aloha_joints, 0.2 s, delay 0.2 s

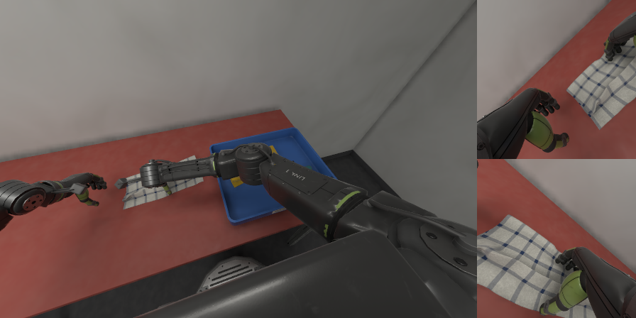R joints 66 -12 -95 60 31 -71 85, 517 156 15, 0 1 -100, 100 1 0, 87, tips 15 -4 125, 21 95 125, 4 102 125, -12 93 122, -28 93 108. L joints 49 73 -65 101 59 -44 28, 495 380 70, -1 1 -100, -99 13 1, 50, tips 15 -14 125, 21 -79 126, 4 -79 125, -12 -80 122, -27 -82 109. Torso joints 465. Base. Camera 95 -19 607, 59 -19 -78, -30 -96 0
[0.857, 1.266, -1.142, 1.756, 1.023, -0.773, 0.496, 0.52, 0.015, -0.014, 0.125, 0.021, -0.079, 0.126, 0.004, -0.079, 0.125, -0.012, -0.080, 0.122, -0.027, -0.082, 0.109, 1.151, -0.202, -1.663, 1.054, 0.549, -1.239, 1.483, 0.91, 0.015, -0.004, 0.125, 0.021, 0.095, 0.125, 0.004, 0.102, 0.125, -0.012, 0.093, 0.122, -0.028, 0.093, 0.108, 0.465, 0.000, 0.000, 0.000]

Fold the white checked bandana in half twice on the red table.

[0.856, 1.266, -1.142, 1.756, 1.021, -0.772, 0.497, 0.52, 0.015, -0.014, 0.124, 0.021, -0.078, 0.125, 0.004, -0.079, 0.125, -0.012, -0.080, 0.122, -0.027, -0.082, 0.109, 1.152, -0.183, -1.580, 1.112, 0.528, -1.310, 1.437, 0.98, 0.015, -0.008, 0.124, 0.021, 0.101, 0.125, 0.004, 0.101, 0.125, -0.012, 0.101, 0.122, -0.028, 0.100, 0.105, 0.465, 0.000, 0.000, 0.000]
